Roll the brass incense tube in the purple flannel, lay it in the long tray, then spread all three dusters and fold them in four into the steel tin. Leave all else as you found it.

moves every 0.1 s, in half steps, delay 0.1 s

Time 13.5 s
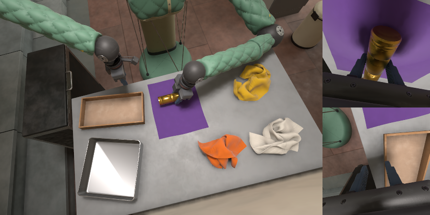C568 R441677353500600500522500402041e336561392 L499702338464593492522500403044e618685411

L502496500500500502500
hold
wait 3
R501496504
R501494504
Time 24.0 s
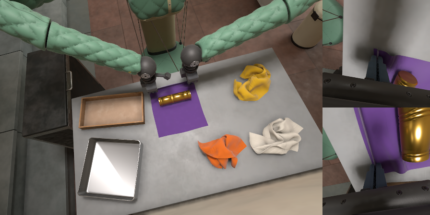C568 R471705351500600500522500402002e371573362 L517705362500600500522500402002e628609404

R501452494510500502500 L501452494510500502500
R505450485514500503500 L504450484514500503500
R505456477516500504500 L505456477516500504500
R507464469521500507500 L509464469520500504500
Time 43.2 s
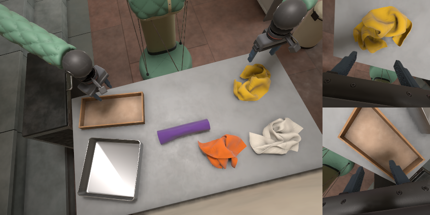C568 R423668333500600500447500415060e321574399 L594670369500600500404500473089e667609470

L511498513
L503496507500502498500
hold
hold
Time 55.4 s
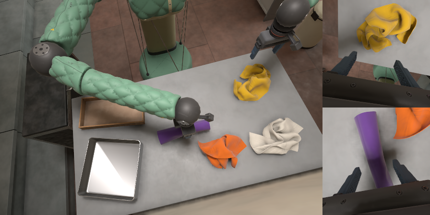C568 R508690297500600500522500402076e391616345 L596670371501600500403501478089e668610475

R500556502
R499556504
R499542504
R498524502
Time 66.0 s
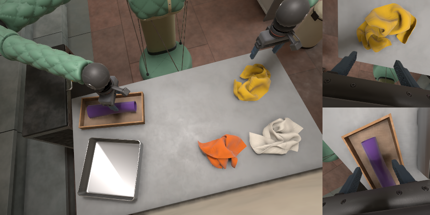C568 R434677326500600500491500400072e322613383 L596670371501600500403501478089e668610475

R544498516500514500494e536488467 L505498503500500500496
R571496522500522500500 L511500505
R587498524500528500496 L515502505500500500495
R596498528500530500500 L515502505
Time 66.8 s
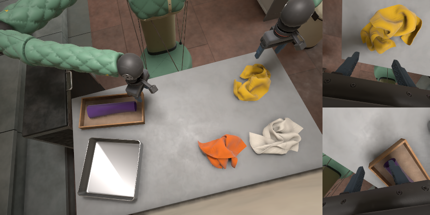C568 R465677334500600500458500409055e342609367 L601671372501600501402501478074e669611478

R595500526500532500496e590496449 L511500505498500500497
R593500523500530498500e593494453 L513500505
R595500524500530498497 L511500505500500500497
R595500524498530500500 L511500505
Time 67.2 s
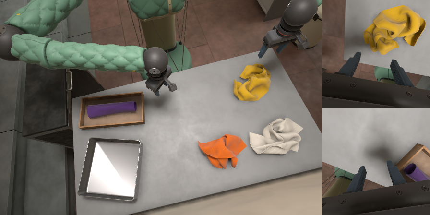C568 R486678339500600500438500421048e360607357 L604672373501600500402501478068e670612481

R595502524498528500500 L511500505500500500496
R596502522500526498500e604498466 L513500505
R599502523500528498495 L511498505500500500497
R598500520500528500500 L511500507
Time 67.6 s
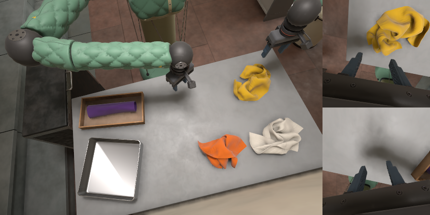C568 R507678343500600500423500436043e380605349 L607673374500600500402500478061e670613483

R599502523500526500497 L511500505500500500497
R598504520498526498500e609508482 L511500505
R598506518498526498497e605502487 L511500505500500500497
R596506518500526498500 L511500505
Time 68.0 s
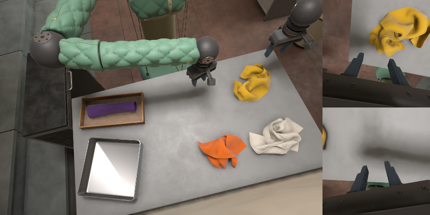C568 R528680347500600500412500452037e401605345 L610674375500600500402500478055e671614485

R598506520500526500497 L511500505498500498496
R595508517498526500500 L511500505
R591510516498526498500e600510502 L511500505500500500497
R587512516500528498500 L511500505
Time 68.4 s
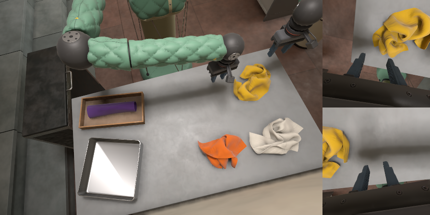C568 R549682351499600500405499470033e423606343 L613674375501600500402501478048e671615487

R585512515500528500496 L511498505
R575518513498524500500 L511500505
R559522511498520498500 L509500504500500500496
R541524507500516498500 L505498505
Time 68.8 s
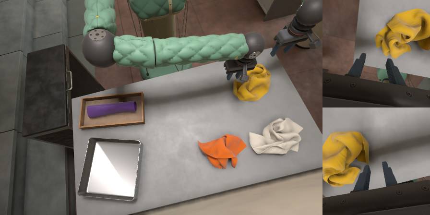C568 R567686354499600500401499489029e441608345 L616675376500600500402500478044e671616489

R527520506500510498500 L502496502
R512512503
R503504503498502500500e518504504
R498498502 Le498494489
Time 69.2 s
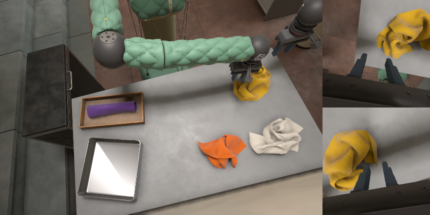C568 R572690354500600500400500495029e447611346 L617675376500600500402500478044e671616490

R497496503500500500500
hold
hold
hold
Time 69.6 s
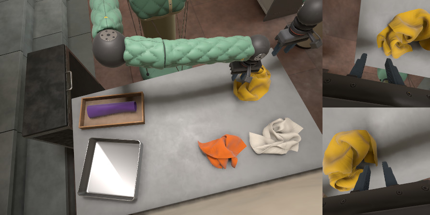C568 R572690354500600500400500495029e448610346 L617675376500600500402500478044e671615490

R496496501
R496494501 L496496501
hold
hold
hold
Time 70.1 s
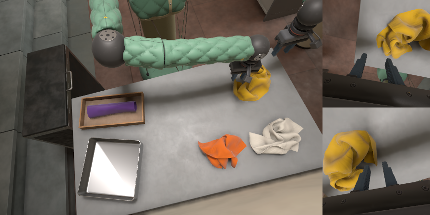C568 R572690354500600500400500495029e448610346 L616675376500600500402500478044e671615489

R498506502
R498514502
R498522502
R498526502
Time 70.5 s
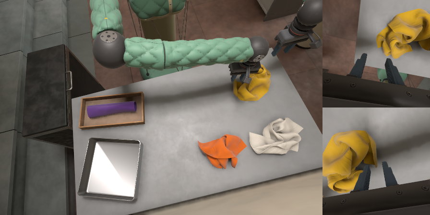C568 R572692354500600500400500495029e448611346 L616675376500600500402500478044e671615489

R498530502
R498528502
R498522502
R498512502
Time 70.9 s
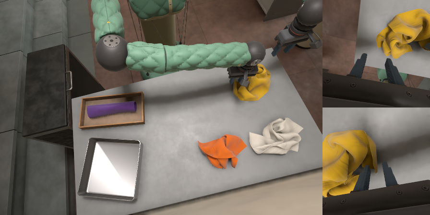C568 R572699354500600500400500495029e448615346 L616675376500600500402500478044e671615489

R498504502
hold
R498498502500500500484
hold
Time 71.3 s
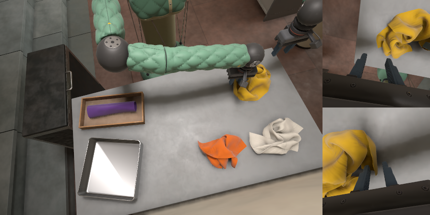C568 R572700354500600500400500495029e448616346 L616675376500600500402500478044e671615489

R498496502
hold
R498496502500500500487
hold
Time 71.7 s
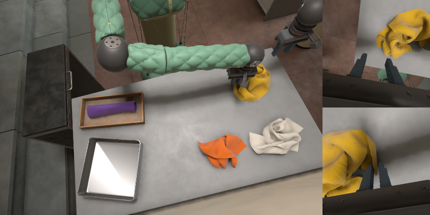C568 R572700354500600500400500495004e448616346 L616675376500600500402500478044e671615489

hold
hold
R488484499
R477470495
R461462491498498500500e470484495
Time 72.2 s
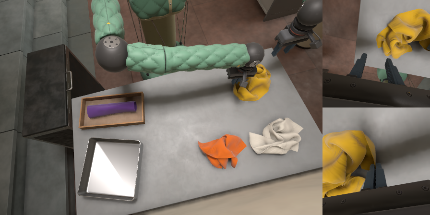C568 R570699354500600500400500495002e448616345 L616675376500600500402500478044e671615489

R451466491500494500500e464486494
R443472489500490500500e454488494
R439478488500488500500
R433484489500488500500
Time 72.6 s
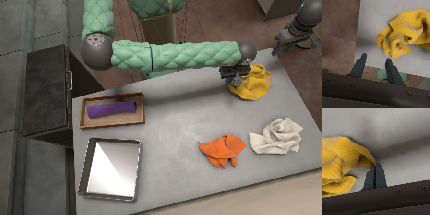C568 R560693351500600500400500490002e438611344 L616675376500600500402500478044e671615489

R431484486500488500500
R433490489500488500500e448500496
R439492490502488500500
R452494493502492500500
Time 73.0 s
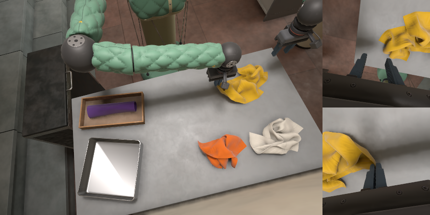C568 R546691349500600500402500481002e424609343 L616675376500600500402500478044e671615490

R464496496500494500500
hold
R493496503
R498496502
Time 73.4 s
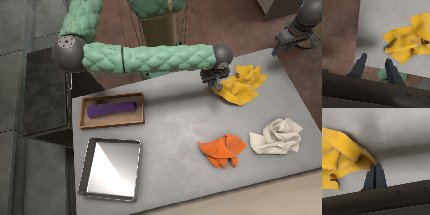C568 R541690348500600500402500478002e417609343 L616675376500600500402500478044e671615490

hold
hold
L478500505500506500500
L457508509500512500500
L436514510500518500500
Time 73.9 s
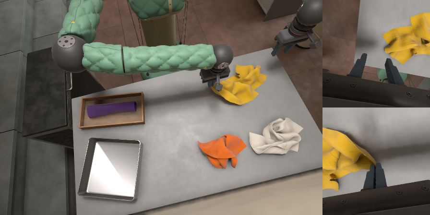C568 R540690348500600500402500478002e416609343 L615676376500600500402500479044e671615489

L421518513500522500497
L415520514500524500500
L415522514500524500500e491490449
L413524515500524500500
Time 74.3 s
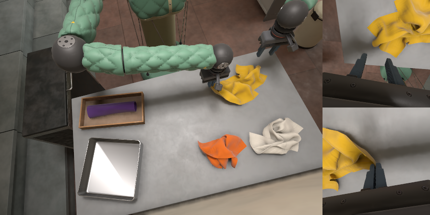C568 R540690348500600500402500478002e417609343 L600680378500600500400500494042e671615482

L417520514500524500500
L438512511500518500500
L459508507500512500500
L481502504
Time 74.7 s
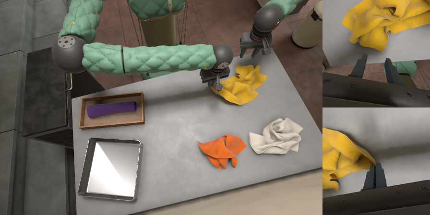C568 R540690348500600500402500478002e417609343 L584685381501600500401501510041e668614473

hold
L498496502
hold
L498496502500498500497
L498496502500492500500
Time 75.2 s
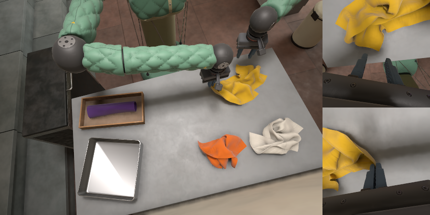C568 R540690348500600500402500478002e417609343 L582685381501600500401501513041e668614471

L496498501500484500500
L496498499500474500500
L496498499500468500500
L496500499498464500500
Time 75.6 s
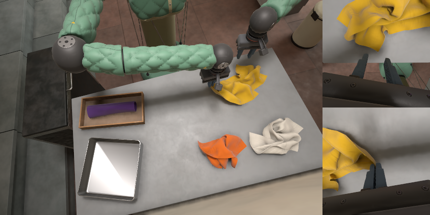C568 R540690348500600500402500478002e417609343 L582685381501600501400501498038e668614471

L496502499498462500500e496498489
L498502500500464500500
L498502500500464500497
L496504501500464500500
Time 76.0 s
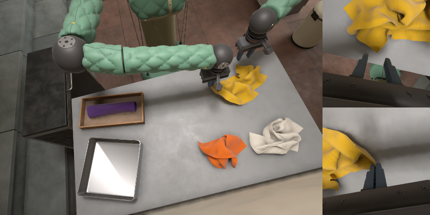C568 R540690348500600500402500478002e417609343 L582686380500600500404501472038e668614470

L496504501500462500500
L498504500500464500500
L498506500500464500500
L496510501500464500500e497502487
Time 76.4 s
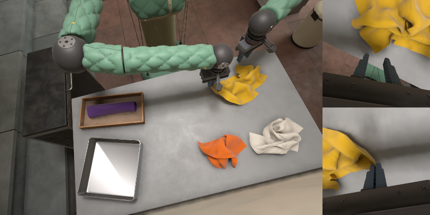C568 R540690348500600500402500478002e417609343 L581688380500600500415500447035e668615470

L496510501498464500497e495500487
L498510500498464500500
R498498502 L498512502500464500500
L498514502500464500500
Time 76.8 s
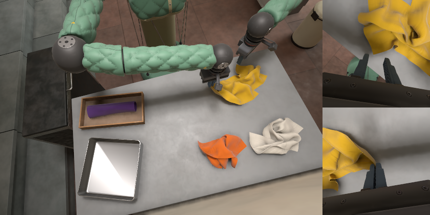C568 R540690348500600500402500478002e417609343 L581691380500600500432500427032e668615469

L498516502500462500500
L498516502500464500500
L498520502500464500500
L498526502500468500500e495506485
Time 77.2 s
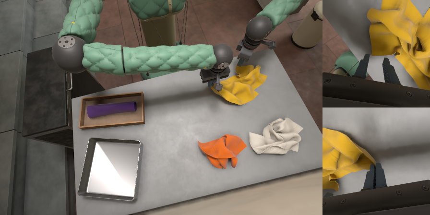C568 R540690348500600500402500478002e417609343 L581695380500600500454500411032e668617468

L498532502498472500497
L498530500498478500500
L500530502500484500500
L500528502
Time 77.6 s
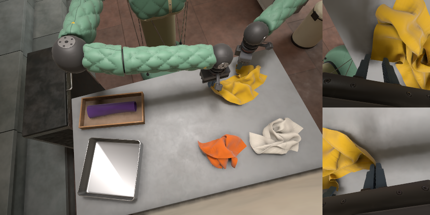C568 R540690348500600500402500478002e417609343 L581702380500600500472500404029e667618467

L497522503
L498512502
L498502502
hold
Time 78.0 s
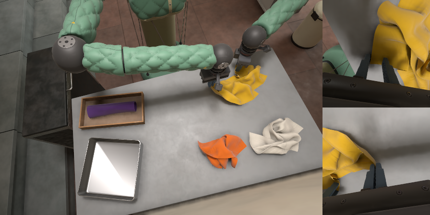C568 R540690348500600500402500478002e417609343 L581706380500600500473500404029e667620466

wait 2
L498498502500500498492
hold
L498500502500500500492
hold
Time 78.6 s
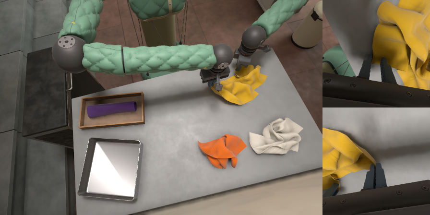C568 R540690348500600500402500478002e417609343 L581706380501600500473500404021e667620466

hold
L500498502500500500494
hold
L497500503500500498494
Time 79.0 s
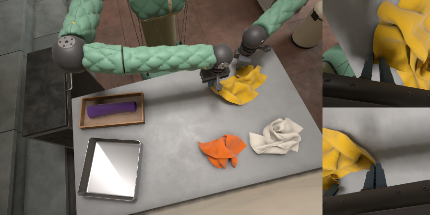C568 R540690348500600500402500478002e417609343 L581706380500600500473500404016e667620467

hold
hold
L498498502502500500500
L498498502502500500494
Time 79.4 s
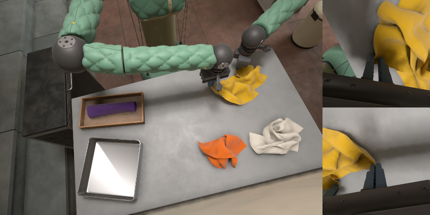C568 R540690348500600500402500478002e417609343 L581706380501600500473500404011e667620466

L500500502500500500495
hold
hold
hold
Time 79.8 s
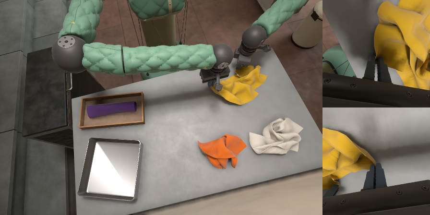C568 R540690348500600500402500478002e417609343 L581706380500600500474500404007e667620466

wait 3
R496486501500502500500 L498484500500504500500
R492472500500504500500 L499464496500508500500
R488458499500508500500e495480503 L498444489500516500500e496478489
R484450498500510500500 L498428483500522498495
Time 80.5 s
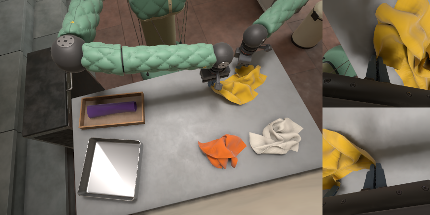C568 R540688348500600500402500479002e416608343 L581703379500600500471500404003e667620467

R482444496500510500500 L500422473500528498500
R482448496500508500500 L501428469500532500500
R485448495500508500500 L502430466500534500500
R484448496500510500500 L503428462500534500500e488470473
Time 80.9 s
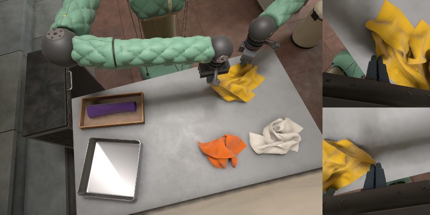C568 R537678347500600500401500486002e412602344 L582689374501600500453500412002e667614465

R482446496500510500500e488476506 L502428464500532500500
R482446496500508500500 L502426466500532500500
R484446498500508500500 L499428469500532498500
R486446499500510500500 L498426471500530500500
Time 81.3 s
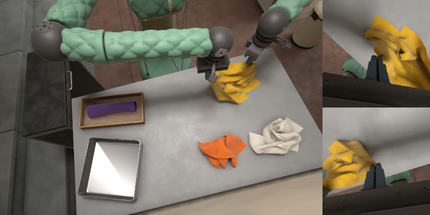C568 R534667345500600500400500493002e408596346 L583674366500600500433500425002e665608461

R486446497500510500500 L498426471500528500500
R486446497500508500500 L498426471500528500500
R486450497500508500500e497480505 L495432476500526498500e484476472
R488458499500508500500 L494440480500522500500e485478474
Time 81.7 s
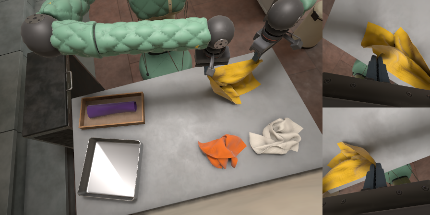C568 R531656344500600500400500499002e405591347 L583659360500600500419500441002e662603457

R492466500500506500500 L495454487500518500500e488484479
R494476501500504500500 L498468489500512500500
R496486501 L499482496
L498492500500502500500
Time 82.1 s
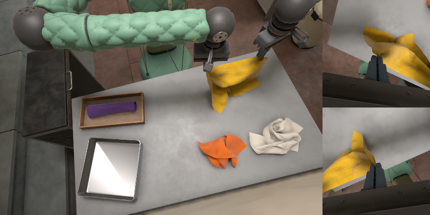C568 R530649344500600500400500504002e404587349 L582650356500600500412500453002e661599455

hold
hold
hold
hold
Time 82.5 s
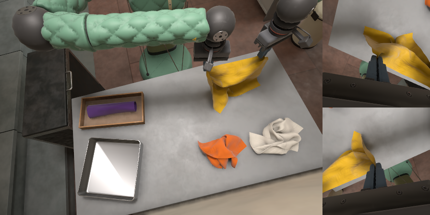C568 R530649344500600500400500504002e404587349 L582649356500600500411500454002e660599455

hold
hold
hold
hold
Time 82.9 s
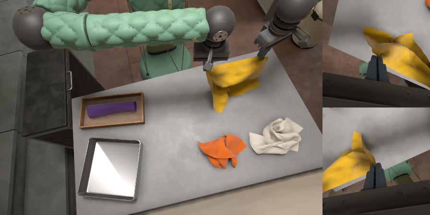C568 R530649344500600500400500504002e404587349 L582649356500600500411500453002e660599455

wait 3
R490482491 L495480493
R482466481500502500500 L494464482500498500500
R471448467500506500500 L489446469498496500500
R465442457498506500500 L486440460498496498500
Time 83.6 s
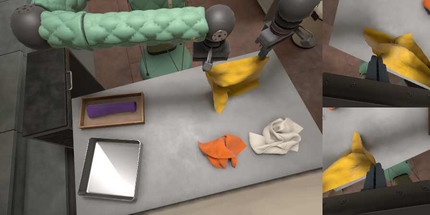C568 R528646342500600500400500504002e402586349 L582646354500600500412500453002e660597453

R462440450498506500500 L483438455500494498500e470470450
R462450448500504500500 L482448453500494500500e468472450
R461458444500504500500 L483458449
R462466442500504500500e487500503 L481466447500498500500
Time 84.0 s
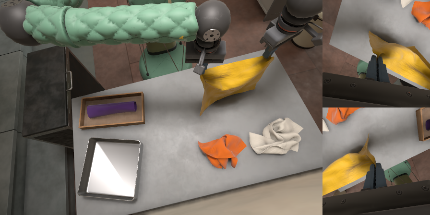C568 R521635332500600500400500508002e396582351 L579634344501600500414501449002e654591445

R462468440e489496504 L476470443500498500500
R460470440498504500500e492504500 L472472442498498500500
R457474435e492510498 L467476437498498500500
R458480433500502500500e499512496 L465480437
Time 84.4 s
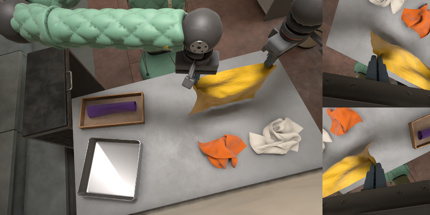C568 R514628319500600500401500511002e391581353 L575628332500600501415500448002e647587435

R463484436500502500500 L466484441500498500500
R468490443 L469488448498496500500
R474492459 L476494460
R481494473 L483496474
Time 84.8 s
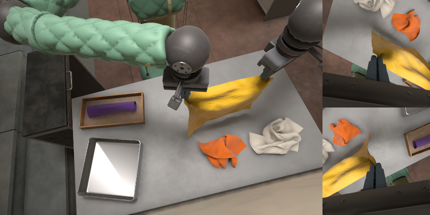C568 R506626305500600501401500512002e389582353 L569626319500600501416500446002e639584424

R491494488 L491496488
R497496497500502500500
hold
hold
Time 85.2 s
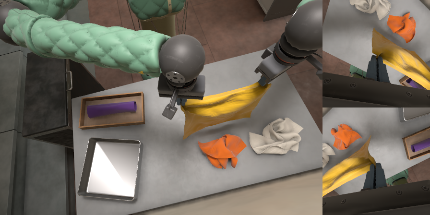C568 R504625301500600500401500512002e389583353 L567625315500600500416500446002e636584421

hold
hold
hold
R497498503
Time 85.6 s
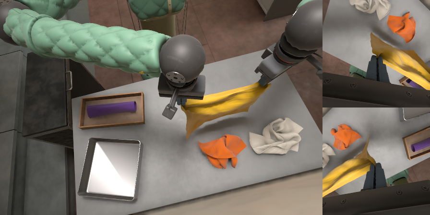C568 R504625301500600500401500513002e389583353 L567626315500600500416500446002e636584421

hold
hold
hold
hold
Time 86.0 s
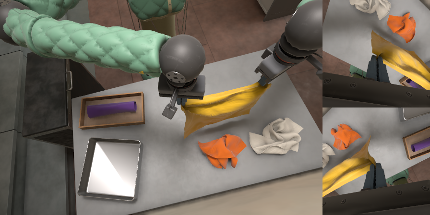C568 R504625301500600500401500513002e388583353 L567626315500600500416500446002e636584421

hold
hold
hold
hold
